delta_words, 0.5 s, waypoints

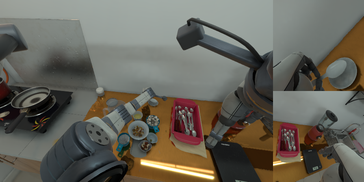R 186 203 131, 0 100 0, 80 0 60, 96, tips 15 -12 123, 21 106 124, 4 106 125, -13 107 122, -28 104 102. L 85 607 627, -16 97 20, -23 16 -96, 0, tips 18 -36 106, 19 -54 108, 7 -45 64, -10 -42 57, -21 -41 52. Camera 650, 0 64 77, 100 0 0

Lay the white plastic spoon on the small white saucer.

R right 0 L right 1 down 22 away 3 tipaway 1 cw 2 tipright 2t500496498i501504497m500500500r500500500l500500500
